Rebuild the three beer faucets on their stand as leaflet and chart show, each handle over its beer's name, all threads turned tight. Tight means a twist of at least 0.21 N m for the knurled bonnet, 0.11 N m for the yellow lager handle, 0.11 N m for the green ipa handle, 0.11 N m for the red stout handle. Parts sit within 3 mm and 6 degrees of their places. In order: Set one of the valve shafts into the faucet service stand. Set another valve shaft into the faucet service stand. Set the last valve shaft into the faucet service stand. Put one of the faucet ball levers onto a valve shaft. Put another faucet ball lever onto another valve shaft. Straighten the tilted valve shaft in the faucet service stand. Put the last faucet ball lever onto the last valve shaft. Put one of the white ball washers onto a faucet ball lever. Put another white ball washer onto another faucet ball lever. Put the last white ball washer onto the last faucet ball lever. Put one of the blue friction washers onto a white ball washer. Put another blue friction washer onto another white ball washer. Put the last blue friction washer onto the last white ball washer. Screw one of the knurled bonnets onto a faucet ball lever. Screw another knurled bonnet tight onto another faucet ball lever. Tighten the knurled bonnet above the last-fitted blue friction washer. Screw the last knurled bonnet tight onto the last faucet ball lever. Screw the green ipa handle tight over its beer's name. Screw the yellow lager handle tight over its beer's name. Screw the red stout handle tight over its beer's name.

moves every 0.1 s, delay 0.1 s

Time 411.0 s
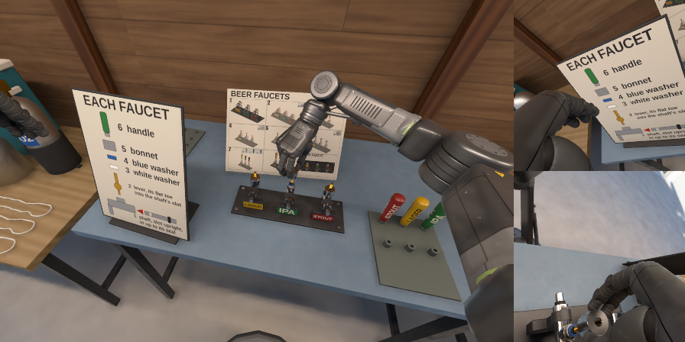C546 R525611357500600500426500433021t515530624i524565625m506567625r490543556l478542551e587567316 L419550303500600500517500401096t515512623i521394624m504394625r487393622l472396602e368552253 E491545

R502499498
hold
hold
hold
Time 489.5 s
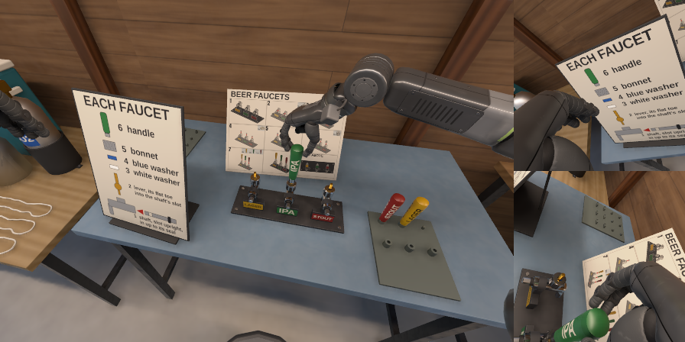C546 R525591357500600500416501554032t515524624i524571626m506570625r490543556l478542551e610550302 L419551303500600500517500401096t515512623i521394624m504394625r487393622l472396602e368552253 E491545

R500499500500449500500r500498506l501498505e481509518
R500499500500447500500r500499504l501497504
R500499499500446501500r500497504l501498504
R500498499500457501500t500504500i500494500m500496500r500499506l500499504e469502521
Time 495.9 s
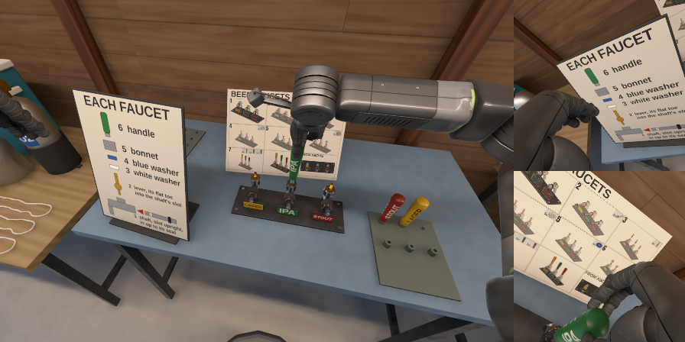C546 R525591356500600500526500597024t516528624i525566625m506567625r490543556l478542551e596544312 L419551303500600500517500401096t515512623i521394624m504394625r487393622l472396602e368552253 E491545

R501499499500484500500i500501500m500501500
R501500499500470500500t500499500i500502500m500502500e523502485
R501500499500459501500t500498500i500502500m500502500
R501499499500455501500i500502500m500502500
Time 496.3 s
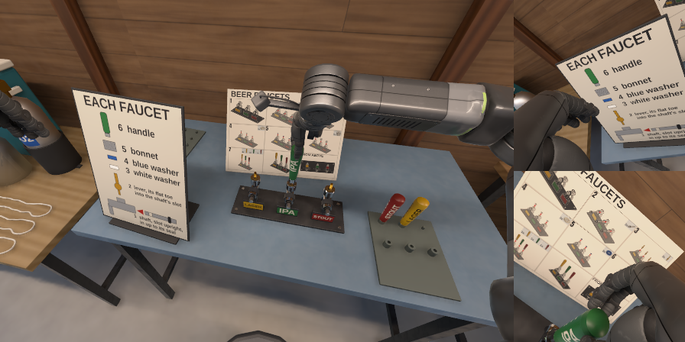C546 R525592356500600499505501600028t516525624i525568626m505569625r490543556l478542551e600545310 L419551303500600500517500401096t515512623i521394624m504394625r487393622l472396602e368552253 E491545

R501498499501464501500t500498500
R501498500501480501500i500501500r500499502l500499501
Rt499499500i499501500r500498504l501498503
Rm501500500r500497505l501498506
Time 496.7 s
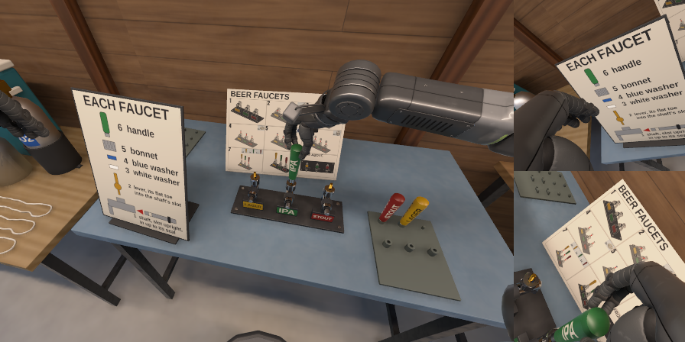C546 R525591357500600500459500591032t516523624i525570626m505571625r490543556l478542551e608547304 L419550303500600500517500401096t515512623i521394624m504394625r487393622l472396602e368552253 E491545

R500499499500500500500t499505500i499494500m501496500r500498508l501498507
hold
Rt500505500i500494500m500495500
Rt501509498i499495499m500496499
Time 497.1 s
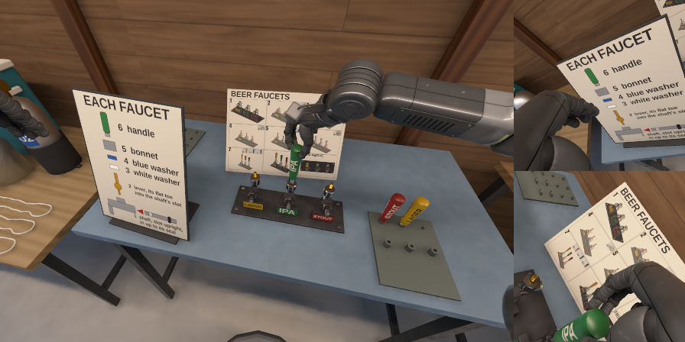C546 R525591357500600500458500591028t515525625i524567626m506569625r490540565l479539559e608547304 L419551303500600500517500401096t515512623i521394624m504394625r487393622l472396602e368552253 E491545

Rt502526491i498487495m499489495r500501498l500501498
Rt504539482i497480492m499482491r500500497l501500497
R501499499500504500500t504538483l501500497
R501499499500511500500t504538482i497479492m500482492r500500497l501500497
R500499499501518500500r500500497
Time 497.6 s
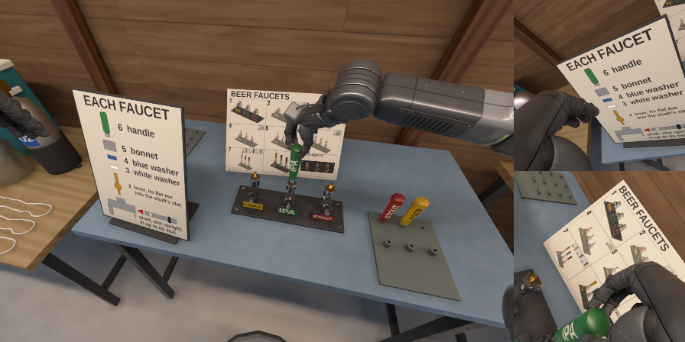C546 R525591357500600499461500592023t515528624i524566625m506567625r491540563l479539556e608547304 L419551303500600500517500401096t515512623i521394624m504394625r487393622l472396602e368552253 E491545

R501499499501520500500t505534485i497481493m500483493r500500497l500500498
R501499499500521500500t507531487i497483494m499484493r500500497l500500498e488494509
R502499500500521500500t509528489i497485495m499485494l500500498
R502499500500521500500t510525491i497487496m499486495r499501498l500501498
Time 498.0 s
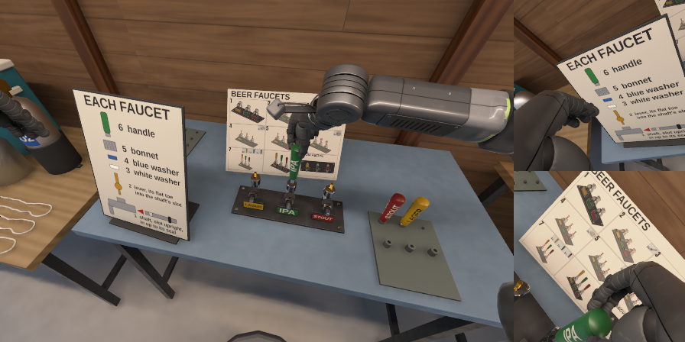C546 R524592356499600500487500599023t509529623i525565625m507568625r491540559l479539553e605546307 L419551303500600500517500401096t515512623i521394624m504394625r487393622l472396602e368552253 E491545

R503499499500521500500t513523492i497489496
R503498499500521500500t515522493i497490497m499487495l500501499
R503499499500521499500t517520494i497491497r500501499l500501499e483493510
R503499499500518499500m498488495
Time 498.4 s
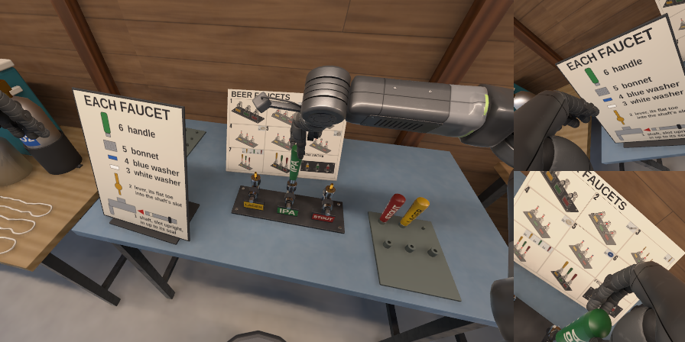C546 R525592356499600500514500599023t508528623i525566625m507568625r490541557l479540552e600545310 L419551303500600500517500401096t515512623i521394624m504394625r487393622l472396602e368552253 E491545

Rt515522493i497487496m499491497r500501499l500501499
Rt515523492i496484495r500502499
Rt514526490i497482494
Rt513527490
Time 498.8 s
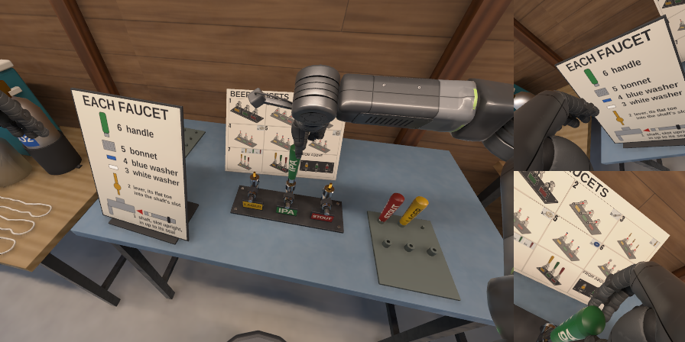C546 R525591357500600500526500596021t512529623i524568626m505562623r490542556l478542551e595543312 L419550303500600500517500401096t515512623i521394624m504394625r487393622l472396602e367552254 E491545

Rt510521494i498486496m500497499
Rt503507499i498495499m500499500
Rt500499500i499500500m500501500
Rt500499500i500501500m500502500
Rt501498500i500502500m500502500
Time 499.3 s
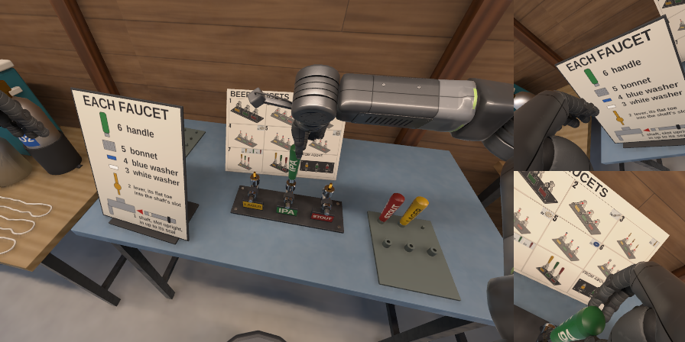C546 R525591357500600500527500596023t511528624i524568626m505562623r490543556l478542551e595543312 L419550303500600500517500401096t515512623i521394624m504394625r487393622l472396602e367552254 E491545

Rt502498500i500502500m500503500
Rt502495500i500505500m500506500r500499501l500499501
Rt503492500i500505500m501510501r500498504
Rt503494500m501510501l500499504
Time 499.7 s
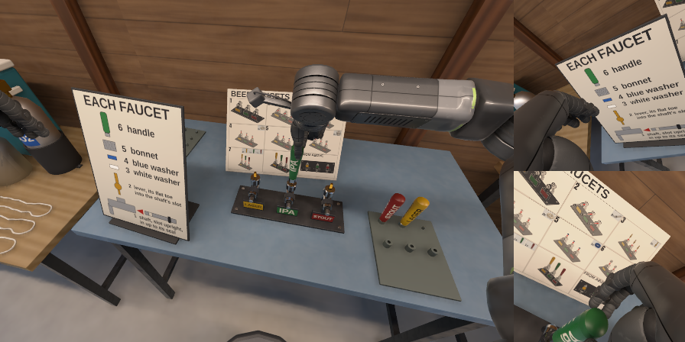C546 R525591357500600500526500596031t512524624i524572626m505567623r490543556l478541551e596543312 L419551303500600500517500401096t515512623i521394624m504394625r487393622l472396602e368552253 E491545

Rm501505501r500499507
Rl501499506
Rm500499501r500500504
Rr500500502l501499504
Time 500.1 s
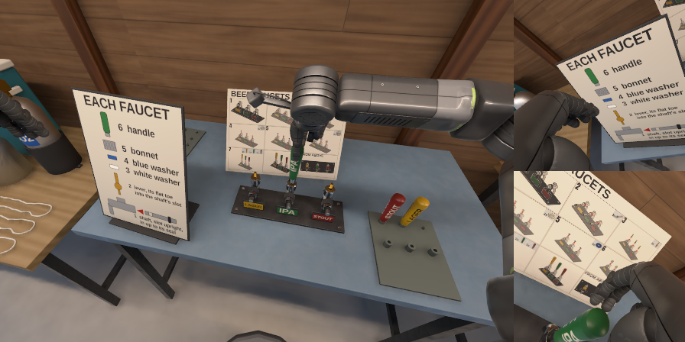C546 R525591356500600500526500597042t515518624i524575626m506576625r490540563l478540556e596543312 L419551303500600500517500401096t515512623i521394624m504394625r487393622l472396602e368552253 E491545

Rr500500502
Rl500500501
hold
R501493499t500501501
R501484499
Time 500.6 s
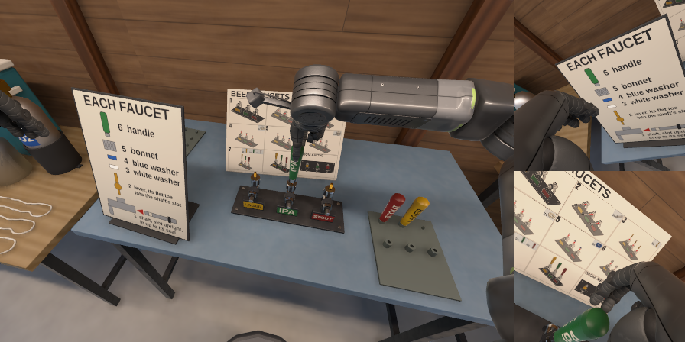C546 R525591356500600500526500597042t515518624i524575626m506575625r490541566l479539560e596543312 L419551303500600500517500401096t515512623i521394624m504394625r487393622l472396602e368552253 E491545

R501474499
R502467498500499500500
R512467495500497499500t500499500i500501500m500501500
R530473490500494498500
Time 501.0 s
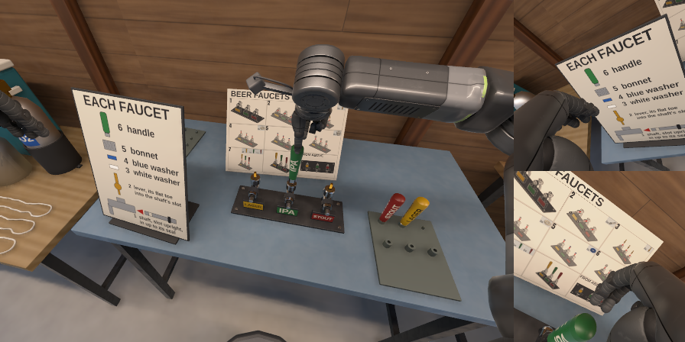C546 R525583356500600500526500597041t515519625i524575626m506575625r490541566l479539560e596540312 L419551303500600500517500401096t515512623i521394624m504394625r487393622l472396602e368552253 E491545

R546487487500492497500
R554502486500491498500e548510462
R556515486499490498500e548514456
R556520487499489498500
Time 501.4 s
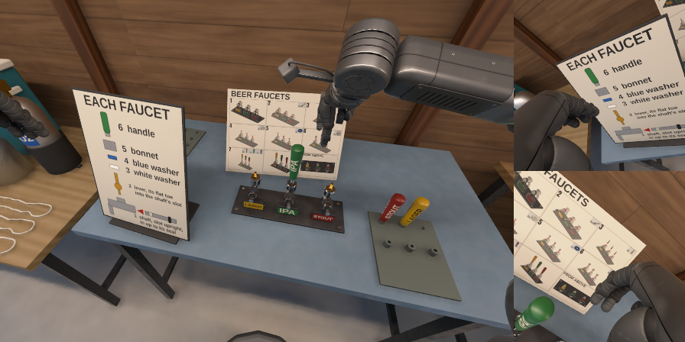C546 R540577352503600501516499599043t515518625i524576626m506576625r490541566l479539560e609540302 L419551303501600500517500401096t515512623i521394624m504394625r487393622l472396602e368552253 E491545

R555520488499488499500
R555520489499488500500
R555520489499487501500
R556520489500487501500
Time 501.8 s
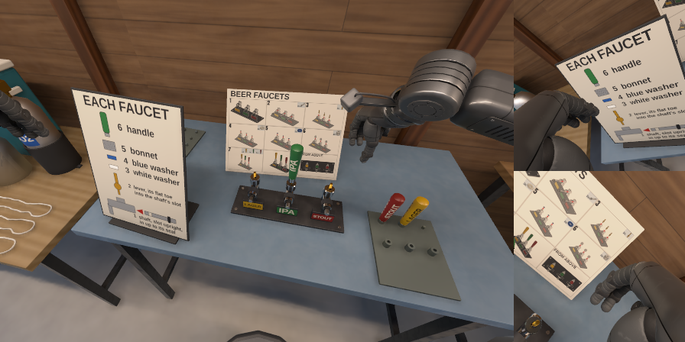C546 R562585348504600500500500600043t515518625i524576626m506576625r490541566l479539560e626548281 L419550303500600500517500401096t515512623i521394624m504394625r487393622l472396602e368552253 E491545

R556520490500486501500
R555520491500486501500
R555521491499486502500
R554522492499487502500
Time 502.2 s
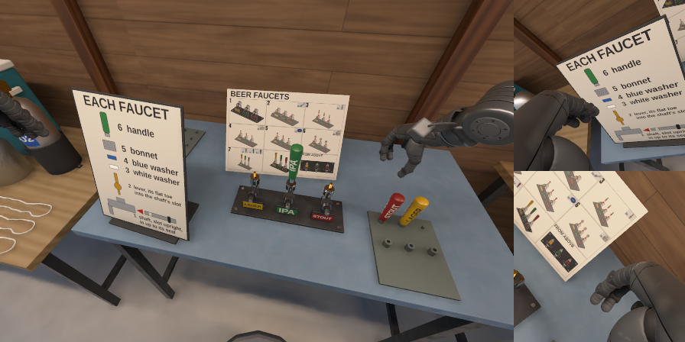C546 R584594345503600500481500598043t515518625i524576626m506576625r490541566l479539560e634554258 L419550303500600500517500401096t515512623i521394624m504394625r487393622l472396602e367552254 E491545

R552526492500488501500e501506469
R548532493500489501500e501506475
R538534494500490501500e500505485
R525535496500493500500
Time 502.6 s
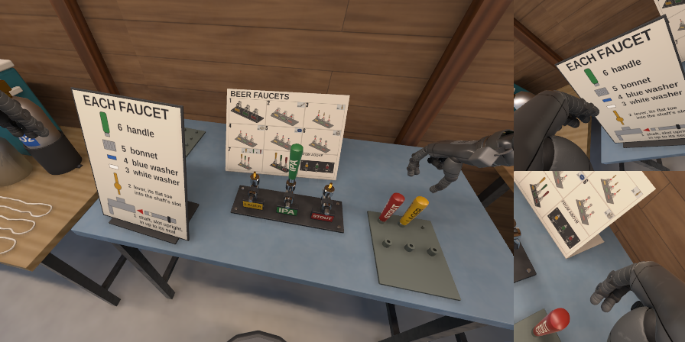C546 R605604342500600500465500594043t515518625i524576626m506576625r490541566l479539560e636557245 L419550303500600500517500401096t515512623i521394624m504394625r487393622l472396602e367552254 E491545

R513527498500496500500
R504514500500498500500
hold
hold
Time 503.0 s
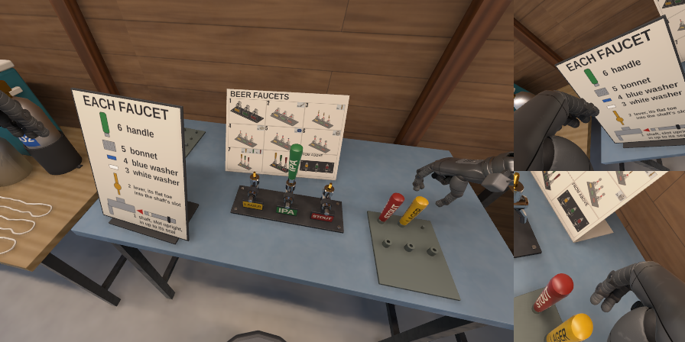C546 R612615340499600499459500591043t515518625i524576626m506576625r490541566l479539560e636557244 L419550303500600500517500401096t515512623i521394624m504394625r487393622l472396602e367552254 E491545

hold
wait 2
R498499500
R497499501
hold
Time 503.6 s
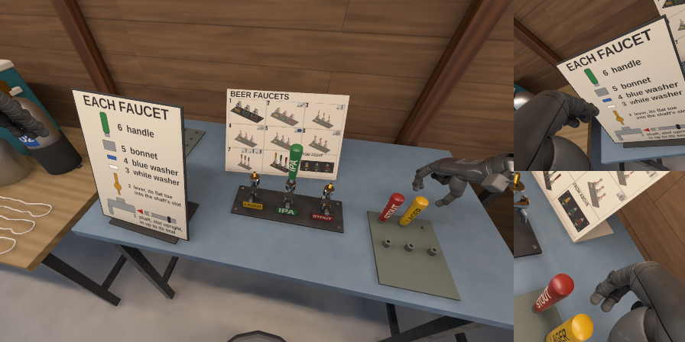C546 R612615340499600500459500591043t515518625i524576626m506576625r490541566l479539560e636557244 L419550303500600500517500401096t515512623i521394624m504394625r487393622l472396602e367552254 E491545

hold
hold
R500504499
R500510499
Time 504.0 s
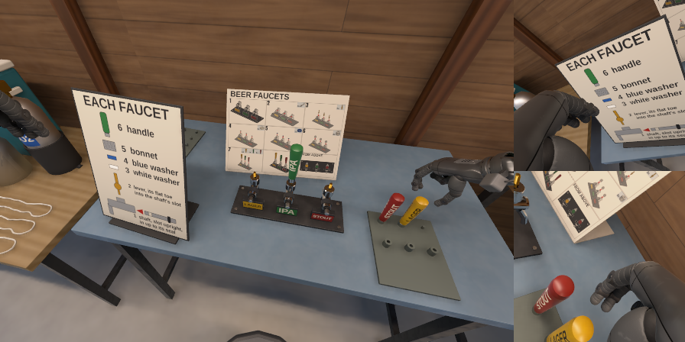C546 R611615341499600500459500591043t515518625i524576626m506576625r490541566l479539560e636557244 L419550303500600500517500401096t515512623i521394624m504394625r487393622l472396602e367552254 E491545

R500514499
R499515500
R499513500
R499511500
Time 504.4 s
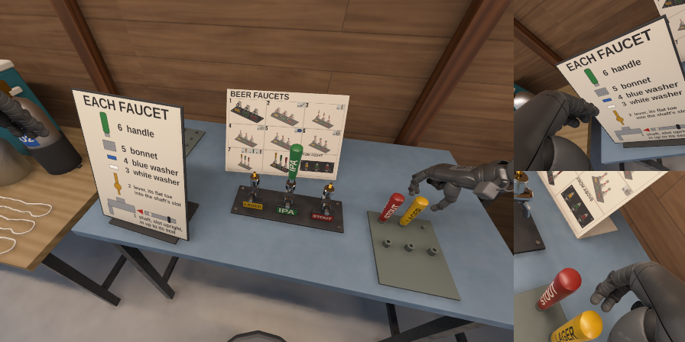C546 R612621340499600500459500591043t515518625i524576626m506576625r490541566l479539560e636557245 L419550303500600500517500401096t515512623i521394624m504394625r487393622l472396602e367552254 E491545

R499506500
hold
hold
Rt500504500i500496500m500497500
Rt500509500i500490500m500491500
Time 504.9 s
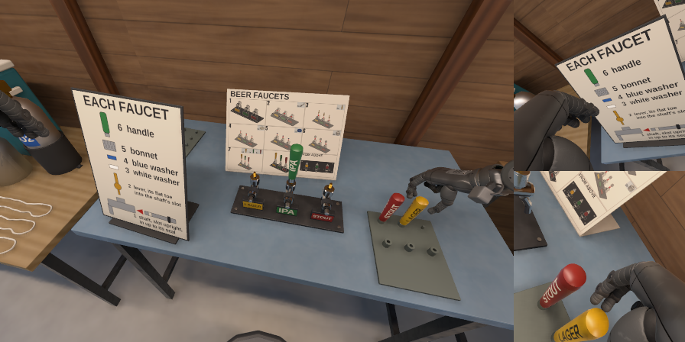C546 R612623340499600500459500591043t515518625i524576626m506576625r490541566l479539560e636557245 L419550303500600500517500401096t515512623i521394624m504394625r487393622l472396602e367552254 E491545

Rt500512500i500488500m500488500
Rt500506499i499496499m500497499r500500499
Rt501512497i499494498m500496498r500500497l500500498
Rt502520494i498491497m500493497l501500497
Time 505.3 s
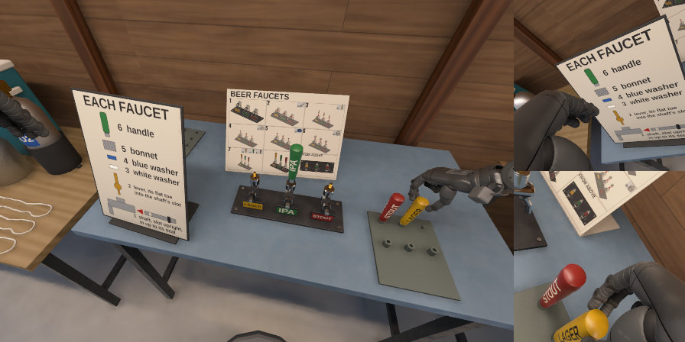C546 R612623340499600500459500591028t515525625i524568626m506568625r490541566l479539560e636557245 L419550303500600500517500401096t515512623i521394624m504394625r487393622l472396602e367552254 E491545

Rt502519494i499490497m500492497r500500497
Rt502519494i499488497m500491497r500500497l501501497
R499499500
Rr500500497l500500498
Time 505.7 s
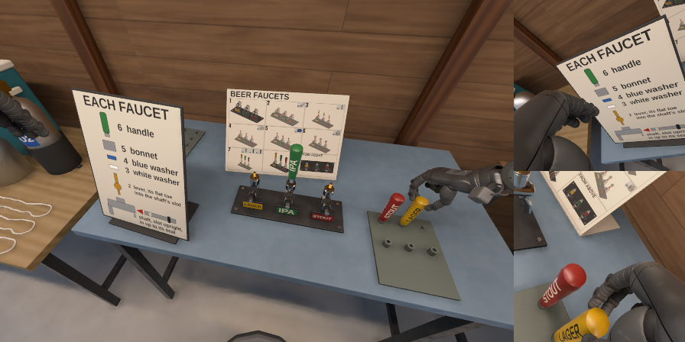C546 R612623340499600500459500591025t515528624i525567625m506568625r490541562l479540556e636557245 L419550303500600500517500401096t515512623i521394624m504394625r487393622l472396602e367552254 E491545

Rl500500498
Rm499491497r500500497l500500498
R499494500
R499486500r499501498l500501498
R499477500500499499500
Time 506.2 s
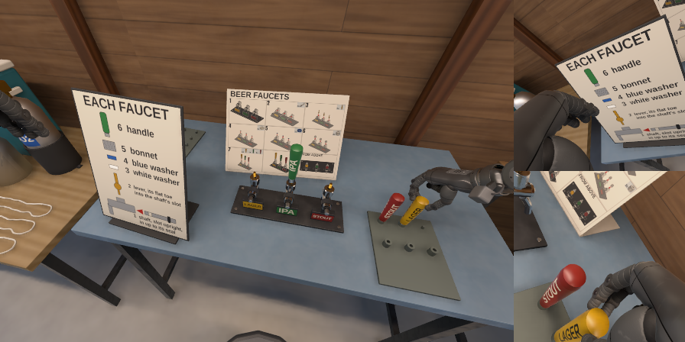C546 R612622340499600500459500591024t515528624i525567625m506567625r491540558l479540553e636557245 L419550303500600500517500401096t515512623i521394624m504394625r487393622l472396602e367552254 E491545

R498471499500498499500
R493465494499494500500r500501499l500501499
R486459487496489500500
R478458480493484499500e500502499
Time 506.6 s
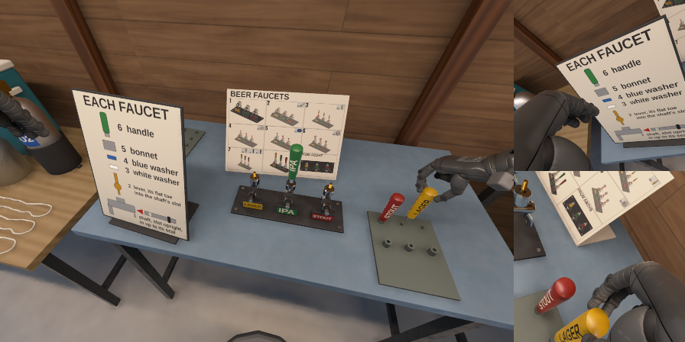C546 R610611339500600499454501589024t515528624i525567625m505567625r490542557l478541551e636557243 L419550303500600500517500401096t515512623i521394624m504394625r487393622l472396602e367552254 E491545

R473462477492482499500e500503505
R469468476491481500500
R467472478490481500500
R465475480490481501500
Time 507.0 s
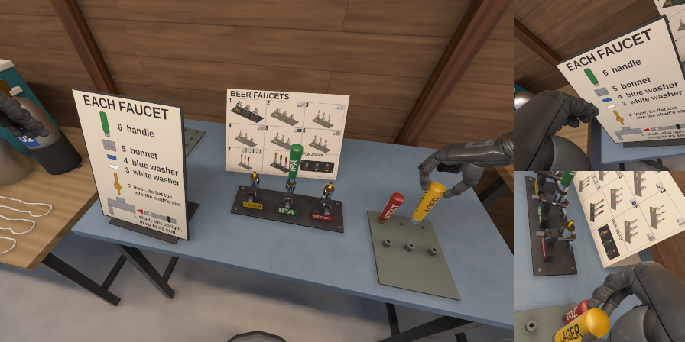C546 R600597329503599489434510575024t515528624i525567625m505567625r490542556l478542551e636557244 L419550303500600500517500401096t515512623i521394624m504394625r487393622l472396602e367552254 E491545

R463476483490481502500
R461478486491481502500
R460478489492481503500
R459479492492481504500
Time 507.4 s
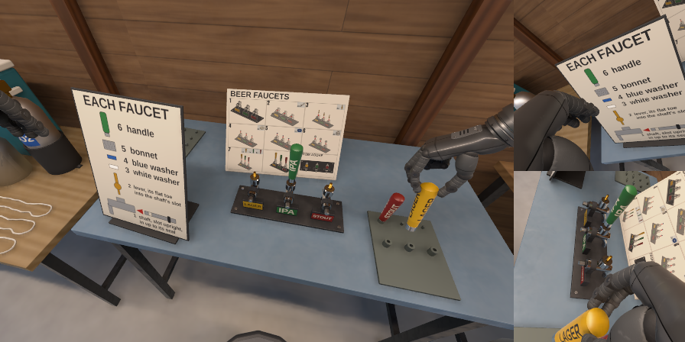C546 R586588322505597478417517554024t515528624i525567625m505567625r490542556l478542551e635555252 L419550303500600500517500401096t515512623i521394624m504394625r487393622l472396602e367552254 E491545

R458480495493481504500
R456480499495481505500
R455481502496481505500
R454482506497481506500e482486544
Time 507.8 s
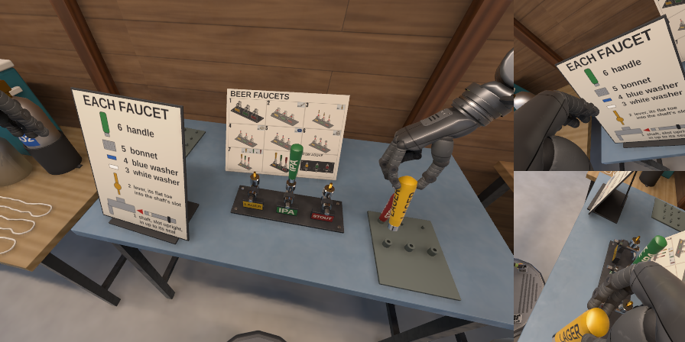C546 R569580320506596472405515529024t515528624i525567625m505567625r490542556l478542551e632552266 L419550303500600500517500401096t515512623i521394624m504394625r487393622l472396602e367552254 E491545

R453483509498480506500e479485545
R452484513500481507500t501518495i497489497m501491497r500501499e475485545
R452486516501481507500
R452487520503481507500
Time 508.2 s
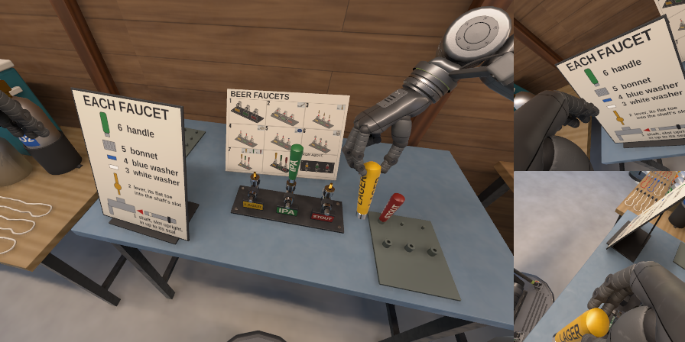C546 R551573324506596472400507502024t515528624i524567625m506567625r490542556l478542551e624547284 L419550303500600500517500401096t515512623i521394624m504394625r487393622l472396602e368552253 E491545

R452489524504481506500
R451492527505482506500
R452494530506482506500e455494540
R453497532507482506500e451493537
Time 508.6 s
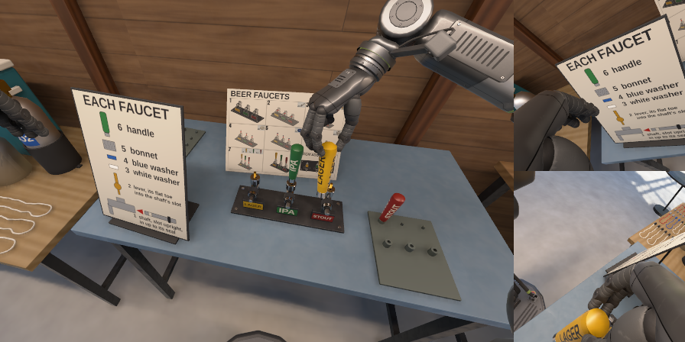C546 R532570334505597478403499476024t515527624i524567625m506567625r490543556l478542551e609543302 L419550303500600500517500401096t515512623i521394624m504394625r487393622l472396602e368552253 E491545

R454500534508482505500
R455505535509483504500
R457508536509484504500
R460515536508484503500
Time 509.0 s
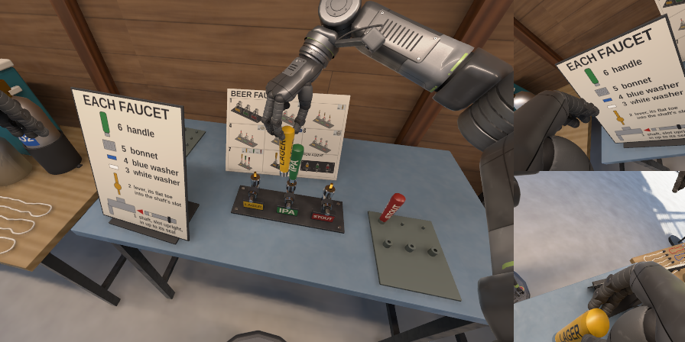C546 R513571348502599489412497453024t515527624i524567625m506567625r490543556l478542551e589542316 L419550303500600500517500401096t515512623i521394624m504394625r487393622l472396602e368552253 E491545

R464522535507484503500e439504518
R471529529506486502500
R482532520505489501500
R493527510503493500500
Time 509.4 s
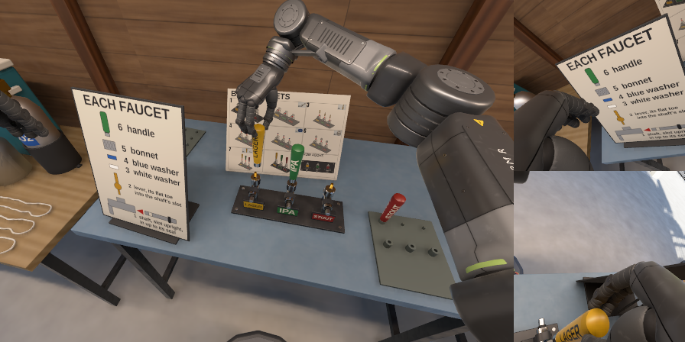C546 R499580361500600497423498436024t515527624i524567625m506567625r490543556l478542551e566544323 L419550303500600500517500401096t515512623i521394624m504394625r487393622l472396602e368552253 E491545

R500514504
R502502500
hold
hold
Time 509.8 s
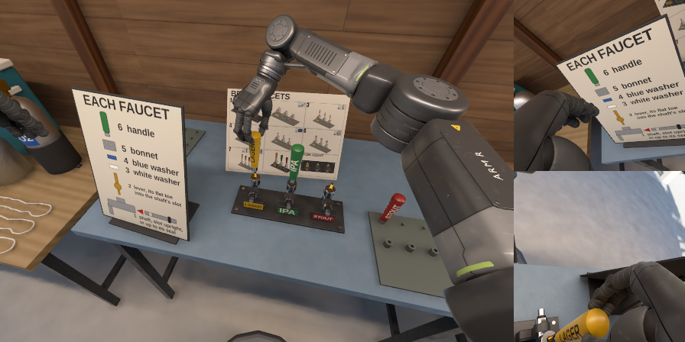C546 R498586363500600499426499433024t515527624i524567625m506567625r490543556l478542551e560547324 L419550303500600500517500401096t515512623i521394624m504394625r487393622l472396602e368552253 E491545

hold
hold
R502499499
R503499498
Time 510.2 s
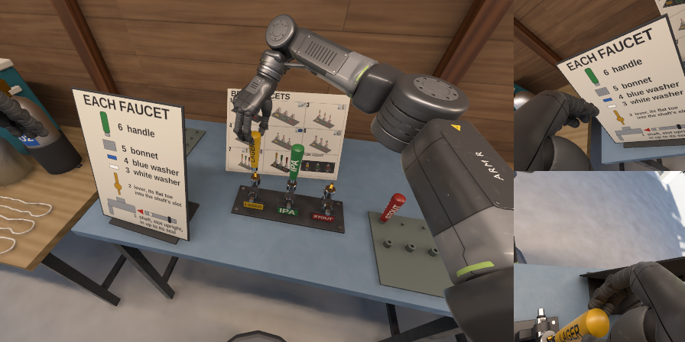C546 R498586363500600499426499433024t515527624i524567625m506567625r490543556l478542551e561547324 L419550303500600500517500401096t515512623i521394624m504394625r487393622l472396602e368552253 E491545

hold
hold
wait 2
R501500498
R502501497499500500500
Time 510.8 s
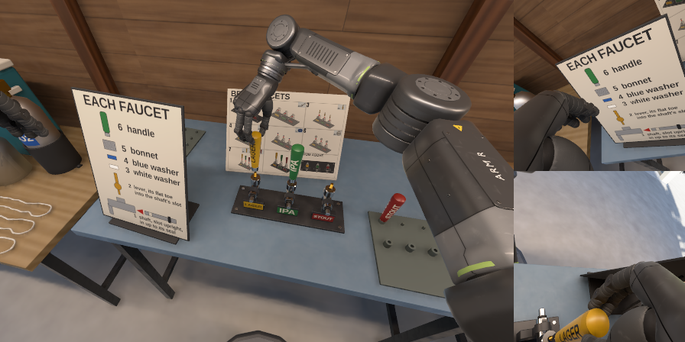C546 R498586363500600499426499433024t515527624i524567625m506567625r490543556l478542551e561547324 L419550303500600500517500401096t515512623i521394624m504394625r487393622l472396602e368552253 E491545

R502502497
R502502497
R501504498
R501505499
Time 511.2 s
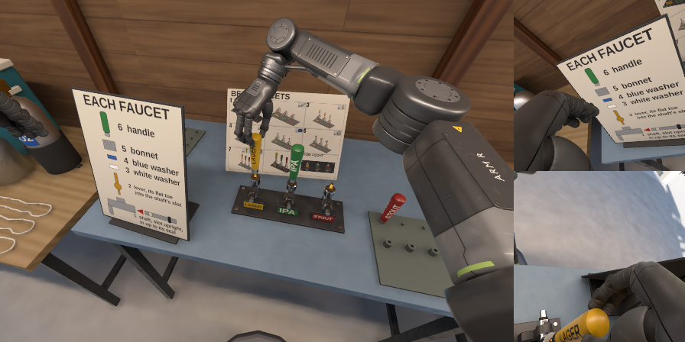C546 R498587362500600498426499433024t515527624i524567625m506567625r490543556l478542551e562548324 L419550303500600500517500401096t515512623i521394624m504394625r487393622l472396602e368552253 E491545

R501506499
R501506499
R501504499
hold
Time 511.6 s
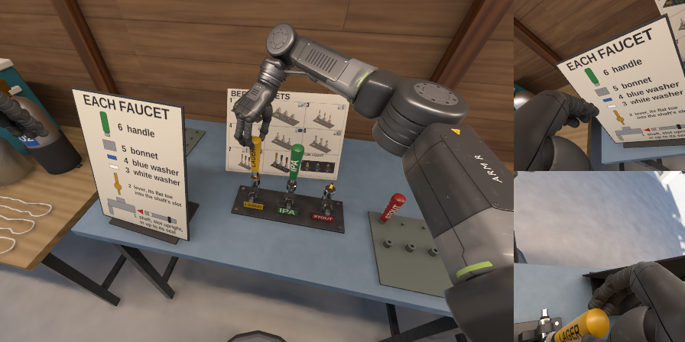C546 R498590362500600498426499433024t515527624i524567625m506567625r490543556l478542551e562550324 L419550303500600500517500401096t515512623i521394624m504394625r487393622l472396602e368552253 E491545

Rt500519494
hold
hold
R501500499500504500500t501524492i498487496m499489496
R501500499500511500500t501525492i498486496m499488496
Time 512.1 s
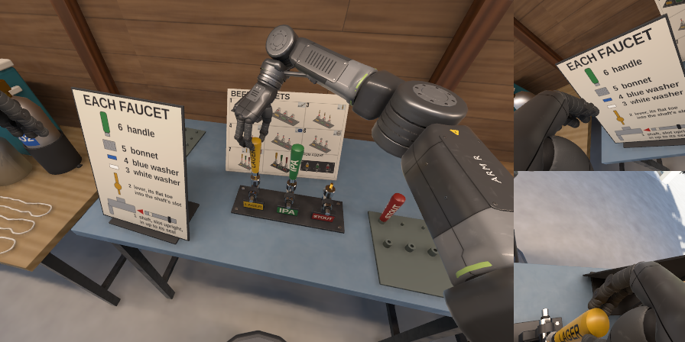C546 R498590362500600498426499433024t515528624i524567625m506567625r490543556l478542551e562550324 L419550303500600500517500401096t515512623i521394624m504394625r487393622l472396602e368552253 E491545

R501500500500529500500t502525491e535498494
R501501500500547500500
R502501499501557500500
R501501499501559500500t501523492i498487496m500490496e549481482
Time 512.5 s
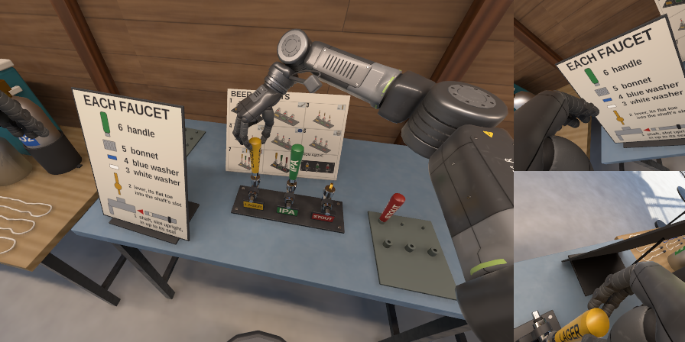C546 R498590363500600498404500472024t515528624i524566625m505567625r490543556l478542551e573549322 L419550303501600500517500401096t515512623i521394624m504394625r487393622l472396602e368552254 E491545

R501501499500553501500e535472483
R501501500500548501500t501522493i498488496
R501501500500544501500
R500501500501542500500t501521493i498489497m501491497
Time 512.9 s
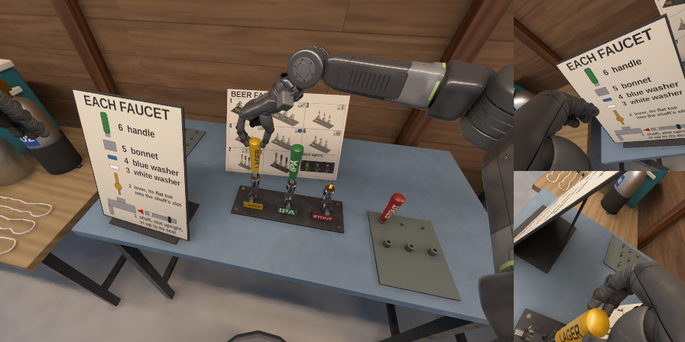C546 R498590362499600498409500541024t515528624i524566625m505567625r490543556l478542551e588540316 L419551303500600500517500401096t515512623i521394624m504394625r487393622l472396602e368552254 E491545

R501501499501541500500t501522493
R501501499500542500500m500490497e488485501
R501502499500546500500t502523493i498488497e484503508
R501502500500552499500
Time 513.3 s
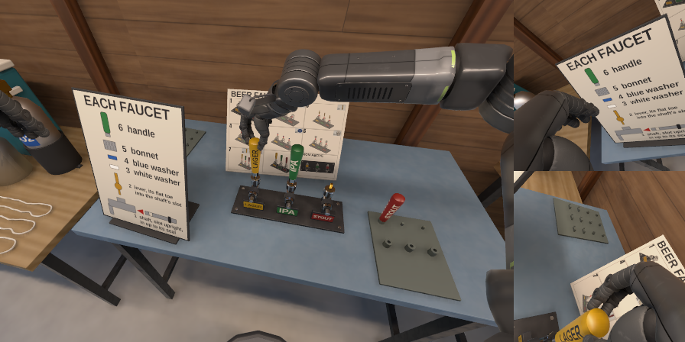C546 R498590362498600499445499584024t513528624i525566625m506567625r490543556l478542551e587531314 L419551303500600500517500401096t515512623i521394624m504394625r487393622l472396602e368552254 E491545

R501501500500557499500t503521493
R501501499500558499500t503518495i498491497m500491497
R502501499501539499500t501508498i499496499m500496499
R502501499500513499500t499500500i500501500m500501500
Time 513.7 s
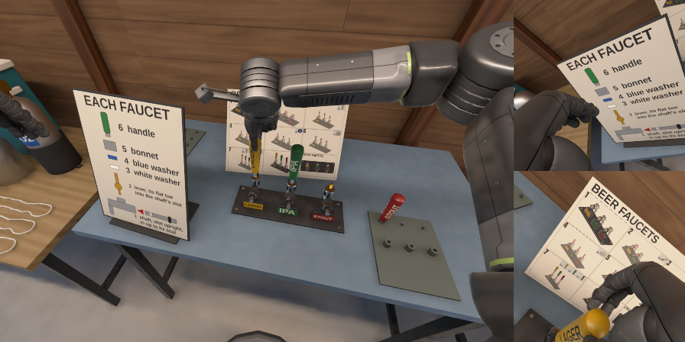C546 R498590362497600501516499599024t513527624i525566625m506567625r490543556l478542551e574530318 L419551303500600500517500401096t515512623i521394624m504394625r487393622l472396602e368552253 E491545

R503501499499481499500t500499500i500501500m500501500
R503501499499457499500t500499500i500502500m500502500e534509493
R503500499500445499500t500498500i500502500m500502500
R502499499500445500500t500498500i500503500m500503500e535508489
